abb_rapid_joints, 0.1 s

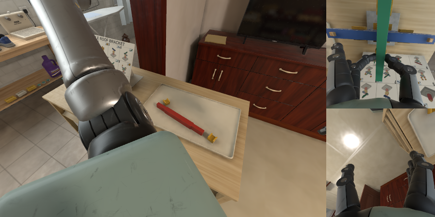R joints 132 -3 -127 69 -71 52 66, 590 -12 294, 0 0 -100, 0 100 0, 126, tips 0 -75 145, 23 74 147, 0 74 147, -23 74 147. L joints 19 124 -80 53 -68 59 -20, 12 842 233, -2 -5 -100, -59 80 -2, 13, tips 0 16 143, 23 -89 140, 0 -15 146, -23 -81 144. Torso joints 674. Base. Head 65 48. Camera 86 75 599, 28 60 -75, 91 -42 0
T_ROB_R: MoveAbsJ [131.8,-2.6,-126.8,68.6,-71.3,52.4,65.9], vmax, fine, tool0;
T_ROB_R: g_MoveTo 126.1;
T_ROB_R: Set_thumb [0.0,-75.3,145.1];
T_ROB_R: Set_index [23.0,73.6,146.7];
T_ROB_R: Set_middle [0.0,73.6,146.7];
T_ROB_R: Set_ring [-23.0,73.6,146.7];
T_ROB_L: MoveAbsJ [19.4,124.1,-79.8,52.7,-67.5,58.7,-19.9], vmax, fine, tool0;
T_ROB_L: g_MoveTo 13.2;
T_ROB_L: Set_thumb [0.0,16.0,143.5];
T_ROB_L: Set_index [23.0,-89.0,140.0];
T_ROB_L: Set_middle [0.0,-14.9,145.5];
T_ROB_L: Set_ring [-23.0,-81.3,144.2];
Set_torso [674.1];
Set_base [0.0,0.0,0.0];
Set_head [64.9,48.0];

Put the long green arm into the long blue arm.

T_ROB_R: MoveAbsJ [131.8,-2.5,-126.8,68.7,-71.3,52.3,65.9], vmax, fine, tool0;
T_ROB_L: MoveAbsJ [20.5,123.9,-80.0,53.3,-67.4,57.6,-19.6], vmax, fine, tool0;
T_ROB_L: g_MoveTo 0.0;
T_ROB_L: Set_thumb [0.0,-5.8,132.7];
T_ROB_L: Set_index [23.0,-90.0,139.3];
T_ROB_L: Set_middle [0.0,20.1,125.5];
T_ROB_L: Set_ring [-23.0,-81.2,144.2];
Set_base [-0.1,0.1,0.0];
